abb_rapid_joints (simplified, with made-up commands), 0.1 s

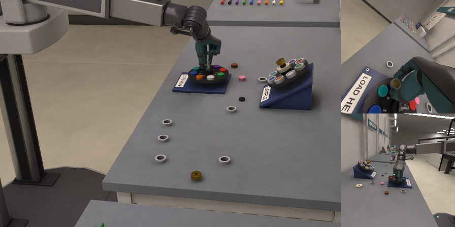R joints 7 80 165 38 -79 -91, 690 38 61, 0 0 -100, 22 98 0, 29, tips 15 23 122, 24 67 123, 6 69 123, -8 29 69, -17 30 61. Torso joints 708. Base. Camera 1008 -1847 831, -21 87 -45, 98 20 -7
MoveAbsJ [6.7,80.4,165.0,37.5,-79.0,-91.1], v10, fine, tool0;
g_MoveTo 29.3;
Set_thumb [15.1,23.3,122.5];
Set_index [23.6,66.6,123.4];
Set_middle [6.4,68.7,123.3];
Set_ring [-7.8,28.7,69.4];
Set_little [-16.9,30.4,60.8];
Set_torso [708.2];
Set_base [0.0,0.0,0.0];

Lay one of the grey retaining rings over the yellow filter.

MoveAbsJ [6.7,80.8,162.7,37.5,-78.9,-90.5], v100, fine, tool0;
g_MoveTo 39.3;
Set_thumb [15.1,17.3,122.5];
Set_index [23.6,74.6,123.4];
Set_middle [6.4,74.7,123.3];
Set_ring [-7.8,29.7,71.4];
Set_little [-16.9,30.4,62.8];
Set_base [0.0,0.1,0.0];
